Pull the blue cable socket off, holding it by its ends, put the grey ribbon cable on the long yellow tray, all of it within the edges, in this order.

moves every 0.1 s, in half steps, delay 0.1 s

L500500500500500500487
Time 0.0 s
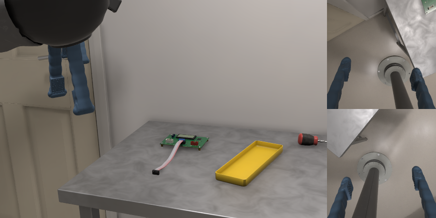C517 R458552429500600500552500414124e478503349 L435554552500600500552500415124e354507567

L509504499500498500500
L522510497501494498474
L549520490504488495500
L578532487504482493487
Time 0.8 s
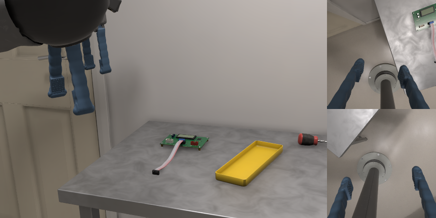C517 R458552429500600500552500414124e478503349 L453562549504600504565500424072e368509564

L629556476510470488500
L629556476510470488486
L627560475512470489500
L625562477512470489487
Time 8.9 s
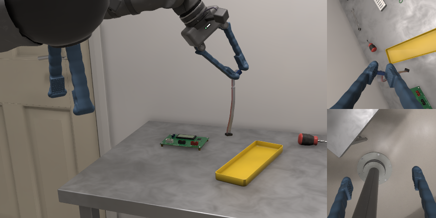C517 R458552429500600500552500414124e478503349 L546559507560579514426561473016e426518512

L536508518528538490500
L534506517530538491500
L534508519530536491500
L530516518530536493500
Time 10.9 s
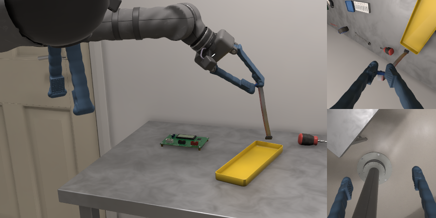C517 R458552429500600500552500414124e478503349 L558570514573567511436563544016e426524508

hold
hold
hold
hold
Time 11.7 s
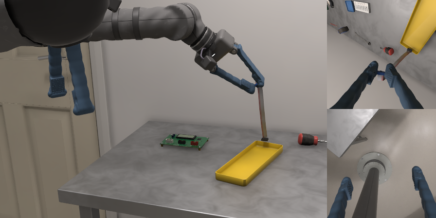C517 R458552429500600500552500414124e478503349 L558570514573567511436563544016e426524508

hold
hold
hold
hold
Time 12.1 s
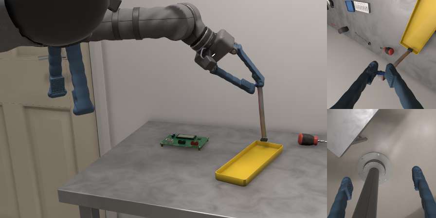C517 R458552429500600500552500414124e478503349 L558570514573567511436563544016e426524508

hold
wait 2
L500506500
L500514500
L501522498
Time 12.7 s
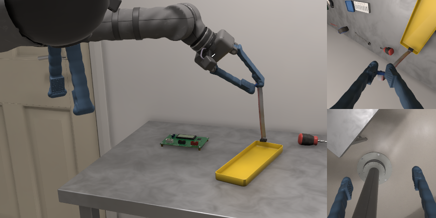C517 R458552429500600500552500414124e478503349 L558570514573567511436563544016e426525508

L501524498
L499526496
L495526490
L482526469499502504500
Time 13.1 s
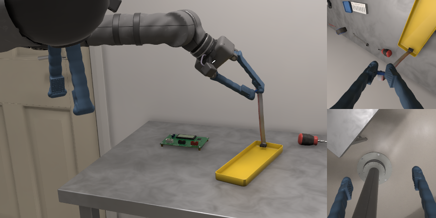C517 R458552429500600500552500414124e478503349 L558574514573567511436563544016e427526507

L466524447499504508500
L451530422500508515500e485512535
L441540408498510518500e488510525
L439558401497510524500
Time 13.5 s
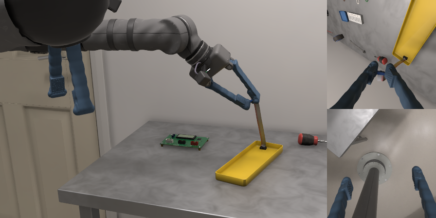C517 R458552429500600500552500414124e478503349 L552579504570570509434560546016e424529511

L443572402498510527500
L450588413497510529500
L457598423497512529500
L468600442497510529500
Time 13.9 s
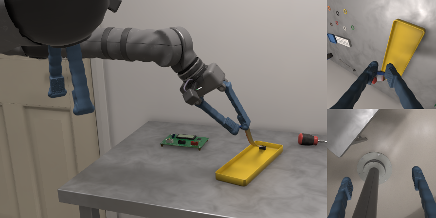C517 R458552429500600500552500414124e478503349 L543591488560580504429551549016e424532511

L477594455496508526500
L485578468498506520500
L490562480500504515500
L493546487499502508500
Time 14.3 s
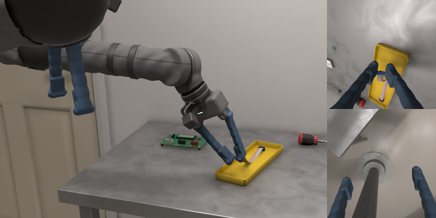C517 R458552429500600500552500414124e478503349 L539607481548588500425541552016e427537499

L496534492500502506500
L497520497
hold
hold
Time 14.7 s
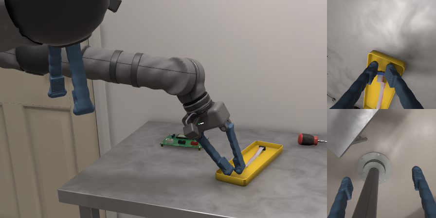C517 R458552429500600500552500414124e478503349 L538612480545589499424538553016e428539492

L501500498
hold
hold
hold
L500500500500500500512
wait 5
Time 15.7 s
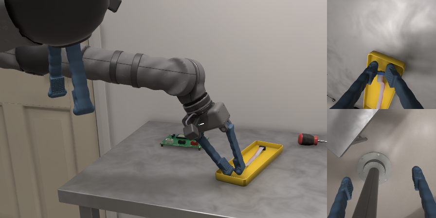C517 R458552429500600500552500414124e478503349 L538612480545589499424538553016e428539492

hold
hold
hold
hold
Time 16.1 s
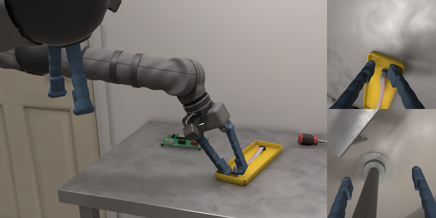C517 R458552429500600500552500414124e478503349 L538612480545589499424538553028e428539492

L500488500
L500464500
L497434501
L493408502
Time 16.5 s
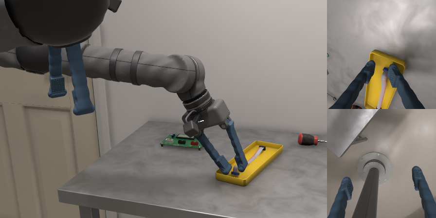C517 R458552429500600500552500414124e478503349 L538609480545589499424538553028e428538493

L485394501500500500540e493454567
L473388500500500500540
L462398501499500502540
L454416500499500502540
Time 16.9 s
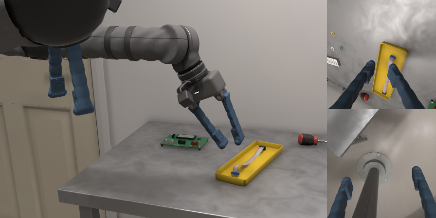C517 R458552429500600500552500414124e478503349 L536591480546589500424539553035e427532504

L460444500499500502540
L473470500499500502540
L487490500499500502540
L498498499499500502540
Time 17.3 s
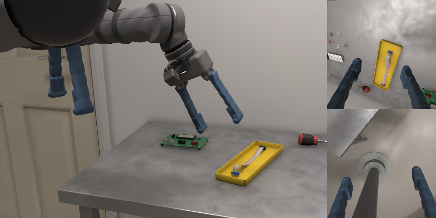C517 R458552429500600500552500414124e478503349 L529582480545589500424539553097e424527513

L500500500
hold
hold
hold
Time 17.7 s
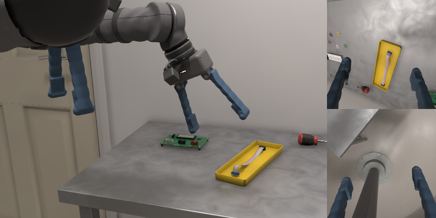C517 R458552429500600500552500414124e478503349 L529582480545590500424538553124e424527513

hold
hold
hold
hold
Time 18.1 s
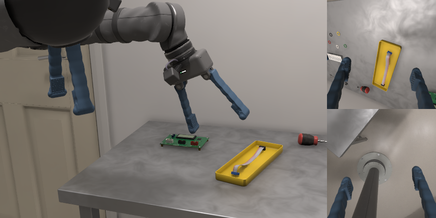C517 R458552429500600500552500414124e478503349 L529582480545590500424538553124e424527513

hold
hold
hold
hold
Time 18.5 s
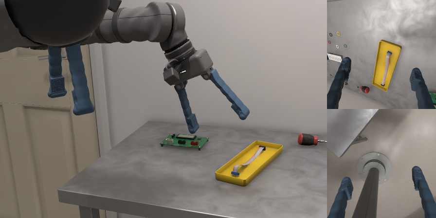C517 R458552429500600500552500414124e478503349 L529582480545590500424538553124e424527513

done
